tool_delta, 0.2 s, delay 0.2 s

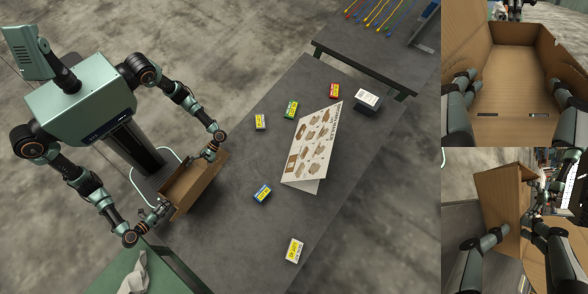R -334 1219 228, 57 41 71, 24 -91 32, 17, tips 0 -17 145, 12 17 146, -12 17 146. L -201 1250 408, -57 41 -72, -78 0 62, 117, tips 0 68 144, 12 -69 146, -12 -63 147. Base. Camera 2093, -5 91 40, 100 6 0

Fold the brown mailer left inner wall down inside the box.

R500495502502500501485t500500500i500490497m500494498 L497499497501500499480t500486501i500513500m500512500 B500500500
